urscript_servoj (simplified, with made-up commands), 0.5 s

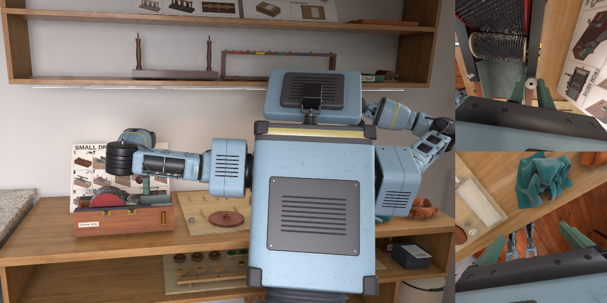R joints 138 49 -85 119 -64 102 -106, 381 -204 280, 0 0 -100, 0 -100 0, 110. L joints 91 106 -68 106 96 -88 -79, 312 602 128, 1 0 -100, 99 17 1, 24. Torso joints 433. Base. Camera -1116 146 654, 97 9 -24, 10 -99 2
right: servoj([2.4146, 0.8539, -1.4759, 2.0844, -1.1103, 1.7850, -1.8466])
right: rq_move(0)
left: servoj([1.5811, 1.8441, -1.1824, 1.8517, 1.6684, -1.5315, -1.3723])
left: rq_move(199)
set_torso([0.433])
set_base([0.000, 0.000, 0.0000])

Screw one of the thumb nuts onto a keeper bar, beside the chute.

right: servoj([2.4068, 0.8550, -1.4806, 2.0865, -1.1156, 1.7801, -1.8484])
left: servoj([1.6087, 1.8370, -1.2121, 1.8503, 1.6597, -1.5371, -2.3936])
left: rq_move(210)
set_torso([0.435])
